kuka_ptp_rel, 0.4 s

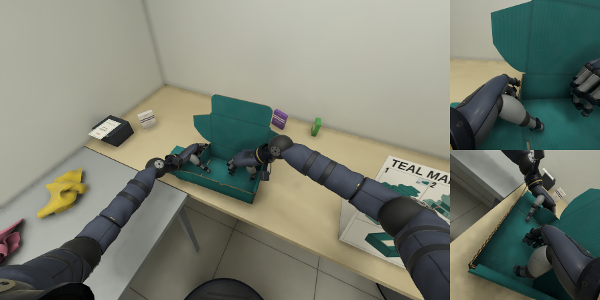R joints 52 27 -70 85 71 -54 -24, 526 -15 39, 0 0 -100, 30 95 0, 57, tips 15 11 125, 21 83 126, 4 84 125, -13 83 121, -27 85 109. L joints 18 25 -24 76 87 -30 -16, 605 125 25, 16 -74 -66, -95 6 -30, 66, tips 25 6 124, 15 -106 123, 6 -43 75, -10 -40 66, -21 -39 60. Torso joints 735. Base. Head 6 49. Camera 123 6 644, 65 7 -75, 10 -99 0

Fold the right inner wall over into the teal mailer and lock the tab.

R: PTP_REL {A1 -2.25, A2 -1.18, A3 -0.58, A4 -3.09, A5 -0.54, A6 2.60, A7 -2.43}
R: GRIP(57.3)
L: PTP_REL {A1 0.15, A2 -0.12, A3 -0.02, A4 -0.25, A5 -0.02, A6 -0.06, A7 -0.06}
L: GRIP(65.1)
L: SET_thumb({thumb_x 3.5, thumb_y 1.3, thumb_z 0.4})
